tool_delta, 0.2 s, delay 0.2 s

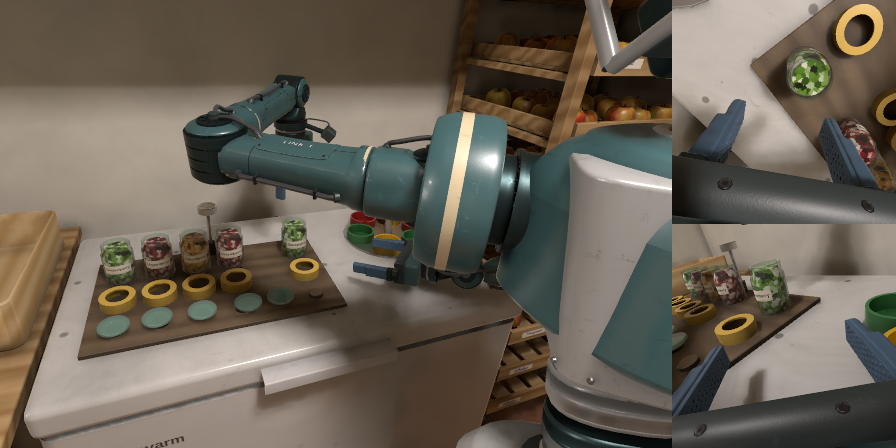R 94 459 761, -91 10 41, 41 0 91, 108. L -85 347 850, 0 100 1, -47 1 -88, 69. Base. Camera 506, 2 45 89, 100 -5 0

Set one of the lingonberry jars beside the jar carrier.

R500500500 L452588493500500480500 B500500500
